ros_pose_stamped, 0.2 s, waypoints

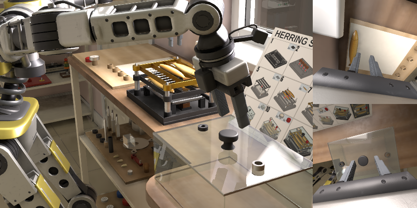R 536 -537 203, 28 12 -95, 39 -92 0, 55. L 508 407 113, -3 6 -100, -92 -40 1, 27. Base. Camera 365 -1313 539, 3 93 -37, 100 -5 -3
right_pose: {position: {x: 0.5364, y: -0.5374, z: 0.2030}, orientation: {x: -0.968, y: -0.198, z: -0.152, w: 0.032}}
right_gripper: {position: 0.0548}
left_pose: {position: {x: 0.5077, y: 0.4071, z: 0.1126}, orientation: {x: -0.835, y: 0.549, z: 0.030, w: 0.016}}
left_gripper: {position: 0.0266}
base: {forward: 0.0000, left: 0.0000, turn_left: 0.000}

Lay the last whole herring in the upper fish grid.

right_pose: {position: {x: 0.5362, y: -0.5376, z: 0.2030}, orientation: {x: -0.968, y: -0.198, z: -0.152, w: 0.032}}
left_pose: {position: {x: 0.5106, y: 0.4604, z: 0.0996}, orientation: {x: -0.835, y: 0.548, z: 0.039, w: 0.024}}
base: {forward: -0.0001, left: 0.0000, turn_left: 0.000}
